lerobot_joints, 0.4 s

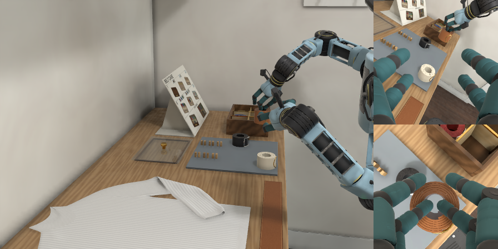R joints 110 44 -111 120 -114 89 22, 500 -209 185, 47 -34 -82, -59 -80 -1, 21, tips 19 -18 131, 19 19 131, -19 9 128, -19 -11 129. L joints -7 25 41 130 -71 91 -109, 373 248 280, 41 -89 -20, -79 -46 41, 59, tips 19 38 131, 19 -38 131, -19 -38 131, -19 38 131. Torso joints 727. Base. Camera 200 1466 629, 34 -89 -30, -94 -35 0
{"right_j1.pos": 110.1, "right_j2.pos": 44.3, "right_j3.pos": -111.2, "right_j4.pos": 119.8, "right_j5.pos": -114.3, "right_j6.pos": 89.3, "right_j7.pos": 22.4, "right_grip.pos": 19, "right_thumb_x.pos": 18.6, "right_thumb_y.pos": -18.5, "right_thumb_z.pos": 131.3, "right_index_x.pos": 18.6, "right_index_y.pos": 19.2, "right_index_z.pos": 131.2, "right_middle_x.pos": -18.6, "right_middle_y.pos": 9.1, "right_middle_z.pos": 128.4, "right_ring_x.pos": -18.6, "right_ring_y.pos": -11.2, "right_ring_z.pos": 128.8, "left_j1.pos": -7.0, "left_j2.pos": 25.0, "left_j3.pos": 40.6, "left_j4.pos": 130.0, "left_j5.pos": -70.5, "left_j6.pos": 91.4, "left_j7.pos": -109.1, "left_grip.pos": 53, "left_thumb_x.pos": 18.5, "left_thumb_y.pos": 37.6, "left_thumb_z.pos": 131.0, "left_index_x.pos": 18.6, "left_index_y.pos": -37.7, "left_index_z.pos": 131.0, "left_middle_x.pos": -18.6, "left_middle_y.pos": -37.6, "left_middle_z.pos": 131.3, "left_ring_x.pos": -18.6, "left_ring_y.pos": 38.0, "left_ring_z.pos": 131.2, "t1.pos": 726.8, "forward.pos": 0.0, "left.pos": 0.0, "turn_left.pos": 0.0}

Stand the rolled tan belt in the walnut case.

{"right_j1.pos": 113.6, "right_j2.pos": 72.3, "right_j3.pos": -117.3, "right_j4.pos": 117.2, "right_j5.pos": -118.5, "right_j6.pos": 64.9, "right_j7.pos": -23.6, "right_grip.pos": 20, "right_thumb_x.pos": 18.6, "right_thumb_y.pos": -18.5, "right_thumb_z.pos": 131.3, "right_index_x.pos": 18.6, "right_index_y.pos": 19.3, "right_index_z.pos": 130.9, "right_middle_x.pos": -18.6, "right_middle_y.pos": 63.1, "right_middle_z.pos": 129.4, "right_ring_x.pos": -18.6, "right_ring_y.pos": -63.1, "right_ring_z.pos": 128.8, "left_j1.pos": -7.1, "left_j2.pos": 24.8, "left_j3.pos": 40.5, "left_j4.pos": 129.9, "left_j5.pos": -70.6, "left_j6.pos": 91.4, "left_j7.pos": -109.4, "left_grip.pos": 53, "left_thumb_x.pos": 18.5, "left_thumb_y.pos": 37.2, "left_thumb_z.pos": 131.0, "left_index_x.pos": 18.6, "left_index_y.pos": -38.0, "left_index_z.pos": 131.0, "left_middle_x.pos": -18.6, "left_middle_y.pos": -37.6, "left_middle_z.pos": 131.3, "left_ring_x.pos": -18.6, "left_ring_y.pos": 38.5, "left_ring_z.pos": 131.2, "t1.pos": 728.0, "forward.pos": -0.1, "left.pos": 0.0, "turn_left.pos": 0.0}
